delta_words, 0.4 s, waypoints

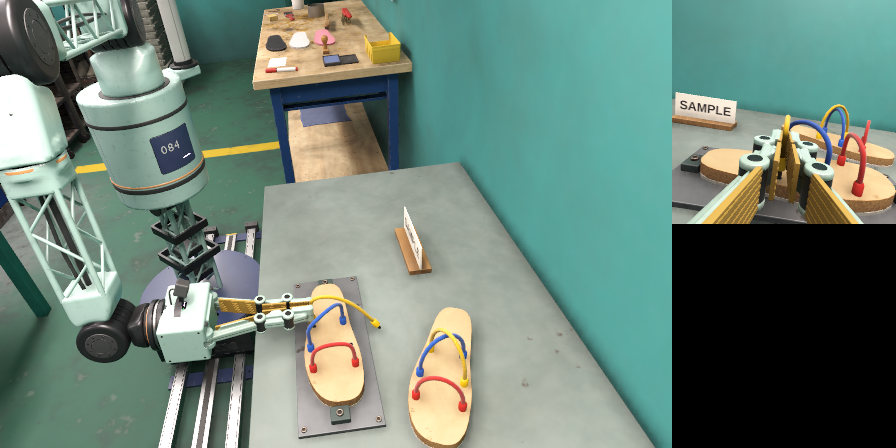R -118 607 576, 99 8 13, 13 -1 -99, 6. Base. Camera 1465, -5 59 81, 100 9 0

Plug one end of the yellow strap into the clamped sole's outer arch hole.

R right 1 down 13 tipaway 0 close 6 B500500500
